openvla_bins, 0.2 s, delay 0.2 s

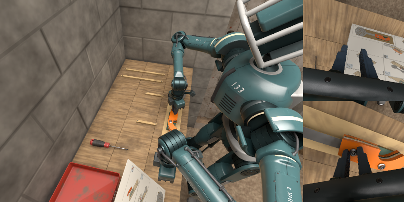R 133 57 1042, 0 67 74, 36 69 -63, 16. L 50 251 631, -2 66 75, -18 73 -66, 26. Base. Camera 878, 1 -66 -75

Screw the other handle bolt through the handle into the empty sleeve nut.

128 128 128 127 187 195 23 128 128 128 128 128 128 60 128 128 128
